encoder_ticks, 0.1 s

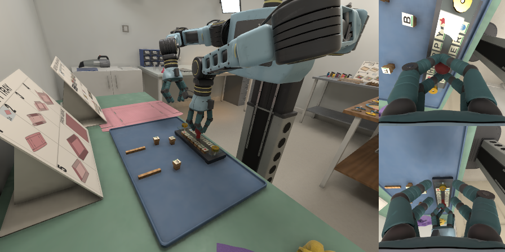R joints 70 79 -84 137 -91 67 56, 330 -184 143, 0 34 -94, -100 0 0, 35, tips 19 -25 131, 19 26 131, -19 25 131, -19 -25 131. L joints 89 18 -110 115 -101 73 -64, 327 5 82, 1 0 -100, -96 -28 -1, 0, tips 20 2 128, 19 -7 130, -19 -2 128, -19 7 129. Torso joints 727. Base. Camera 671 471 374, -49 -75 -44, -85 52 6
2849,2950,1089,3608,1008,2807,2680,35,19,-25,131,19,26,131,-19,25,131,-19,-25,131,3057,2249,800,3355,903,2873,1314,0,20,2,128,19,-7,130,-19,-2,128,-19,7,129,727,0,0,2048

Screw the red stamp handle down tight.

2849,2951,1089,3609,1008,2807,2680,34,19,-24,131,19,26,131,-19,24,131,-19,-25,131,3057,2248,799,3356,904,2872,1313,0,19,-8,121,19,17,113,-19,16,114,-19,-16,114,727,0,0,2048
